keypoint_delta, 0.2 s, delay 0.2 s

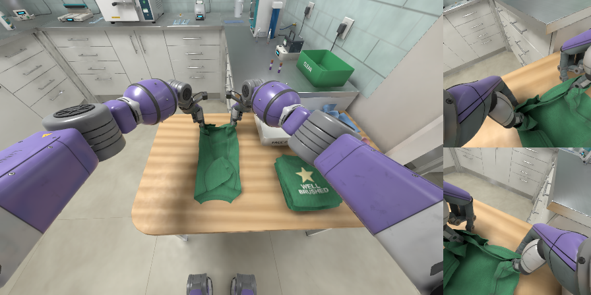R 48 481 510, -23 93 -30, -4 30 95, 0, tips 15 39 123, 16 55 124, 7 45 64, -10 42 57. L -86 482 503, 25 93 -29, 3 -30 -95, 0, tips 15 -35 124, 16 -58 125, 6 -43 69, -10 -41 62. Base. Head 0 52. Camera 1311, 0 78 62, 100 0 0

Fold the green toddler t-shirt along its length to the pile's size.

R498496504499503504499505522t500491501i499508501m499499507r500498508 L502496504501504505500505519t500505501i499496501m500500505r500500504
